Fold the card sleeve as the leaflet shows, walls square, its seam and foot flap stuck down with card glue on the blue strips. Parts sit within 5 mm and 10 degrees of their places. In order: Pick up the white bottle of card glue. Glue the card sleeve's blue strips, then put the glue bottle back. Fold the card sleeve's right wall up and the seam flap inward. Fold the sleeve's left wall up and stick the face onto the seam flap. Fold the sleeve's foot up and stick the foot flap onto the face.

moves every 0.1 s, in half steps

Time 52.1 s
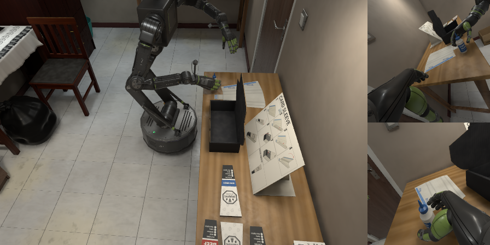C547 R539754577543557570585500448066t515506625i521587625m504587625r488587622l472590609e421728543 L570742648510597478460524588096t515512623i521394624m504394625r487393622l472396602e520698747

R498508501541502474500
R499508498535502477500e554430401
R496510493531502481500e563442422
R495506496531500481500e553470459
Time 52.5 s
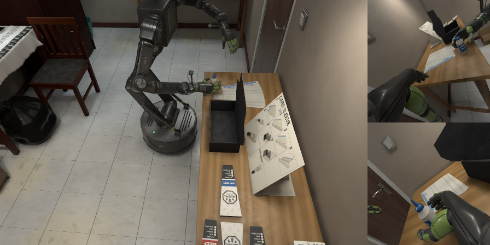C547 R539756577552524582585500447066t515506625i521587625m504587625r488587622l472590609e430715526 L570742648510597478460524588096t515512623i521394624m504394625r487393622l472396602e520698747

R495504503524498485500
R496500505510498493500
hold
hold
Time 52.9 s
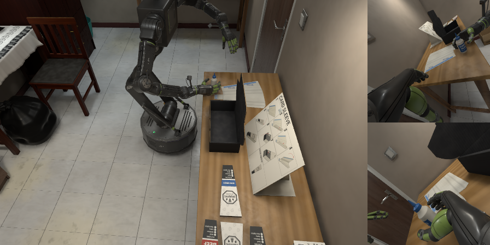C547 R539756577553512584585500447066t515506625i521587625m504587625r488587622l472590609e434714524 L570742648510597478460524588096t515512623i521394624m504394625r487393622l472396602e520697747

hold
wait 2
R497496504
hold
hold
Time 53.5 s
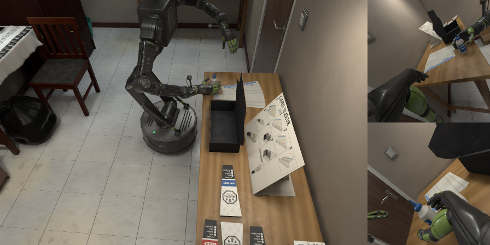C547 R539756577553512584585500447066t515506625i521587625m504587625r488587622l472590609e434715524 L570742648510597478460524588096t515512623i521394624m504394625r487393622l472396602e520698747

hold
Rt500504500i500495500m500495500r500495500l500494500
hold
Rt500504500i500495500m500495500l500495500
Rt500504500i500495500m500495500r500495500l500495500
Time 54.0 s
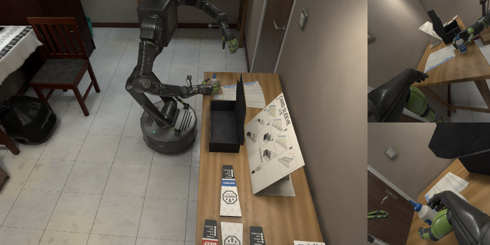C547 R539756577553512584585500447057t515510625i521582625m504582625r488583622l472584609e434715524 L570742648510597478460524588096t515512623i521394624m504394625r487393622l472396602e520698747

Rt500504500i500495500m500495500r500495500l500494500
Rt500504500i500495500m500495500r500495500
Rt500504500i500495500m500495500r500495500l500495500
Rt500504500i500495500m500495500r500495500l500494500
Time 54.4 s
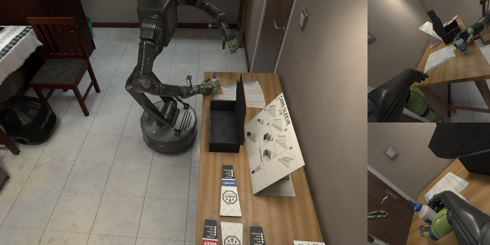C547 R539756577553512584585500447046t515514625i521576625m504576625r488576622l472577609e434715524 L570742648510597478460524588096t515512623i521394624m504394625r487393622l472396602e520698747

Rt500504500i500495500m500495500r500495500l500494500
Rt500505500i500495500m500495500r500495500l500495500
Rt500505500i500495500m500495500r500495500l500495500
Rt500505500i500495500m500495500r500495500l500495500
